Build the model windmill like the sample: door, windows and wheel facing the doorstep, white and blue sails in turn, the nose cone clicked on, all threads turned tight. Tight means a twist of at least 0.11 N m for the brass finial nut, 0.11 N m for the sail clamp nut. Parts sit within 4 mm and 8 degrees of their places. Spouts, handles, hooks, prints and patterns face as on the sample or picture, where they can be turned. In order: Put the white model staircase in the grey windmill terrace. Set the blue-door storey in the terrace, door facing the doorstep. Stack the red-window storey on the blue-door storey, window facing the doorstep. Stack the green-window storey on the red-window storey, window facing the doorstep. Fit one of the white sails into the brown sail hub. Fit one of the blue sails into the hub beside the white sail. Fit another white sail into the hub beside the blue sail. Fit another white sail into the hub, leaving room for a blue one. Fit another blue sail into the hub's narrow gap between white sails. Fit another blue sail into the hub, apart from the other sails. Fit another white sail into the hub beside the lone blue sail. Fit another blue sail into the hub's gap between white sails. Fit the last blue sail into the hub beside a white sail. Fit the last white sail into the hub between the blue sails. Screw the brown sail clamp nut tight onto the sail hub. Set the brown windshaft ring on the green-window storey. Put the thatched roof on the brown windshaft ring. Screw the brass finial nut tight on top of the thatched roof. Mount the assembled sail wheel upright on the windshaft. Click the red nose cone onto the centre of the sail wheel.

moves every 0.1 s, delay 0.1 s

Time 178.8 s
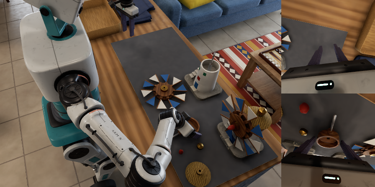C552 R557730379547582533443500582110e502641294 L480699511500600500432500573050e411630539

R500500500500500500460
R500500500500500500460
hold
R500500500500500500460
R500500500500500500490
R500500500500500500490
R500500500500500500490
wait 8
R501492500
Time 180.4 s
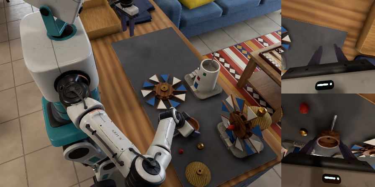C552 R557731379547582533443500582091e502641294 L480699511500600500432500573050e411630539

R502483502
R504473511
R509466521500502500500
R512462528500503500500e518484518
R513460531e520481523
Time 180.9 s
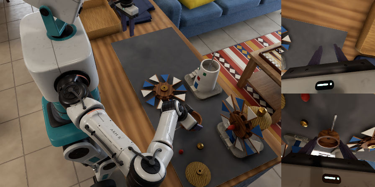C552 R559719384547582532444500583091e504639295 L480699511500600500432500573050e411630539

R514460532500502500500e520481526
R514460532500503499500e519480529
R514460532501503499500
R513460532501502500500
R513460532500502500500
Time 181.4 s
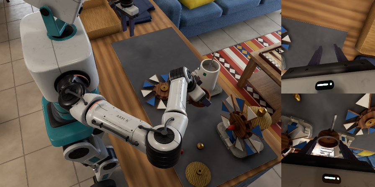C552 R567697401549582530448500585091e515628310 L480699511500600500432500573050e411630539

R514460532500503499500
R514460532500503499500
R514461531500502500500
R515463533501502500500
R516468537501503499500
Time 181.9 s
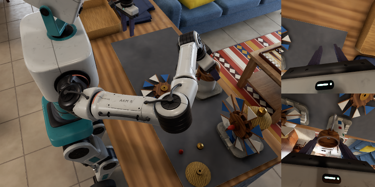C552 R575675419550582527452500588091e521617328 L480699511500600500432500573050e411630539

R517480541500503499500e504487548
R517493541500503499500
R514500532500503499500
R510503519
R505502508
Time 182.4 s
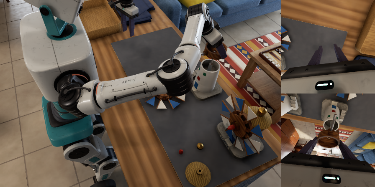C552 R583666440551582524457500590091e523613353 L480699511500600500432500573050e411629539

R501501502501500499500
hold
hold
hold
R500505499
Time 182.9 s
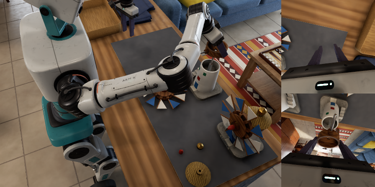C552 R585666442552582524458500591091e523613355 L480699511500600500432500573050e411629539

R500510499499501501500
R500514500
R500517500
R500525500
R500532499
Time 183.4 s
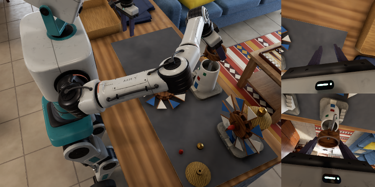C552 R585673442552582523458500591091e524616355 L480699511500600500432500573050e411629539

R500533500
R500528500
R500520500
R500513500
R500506500
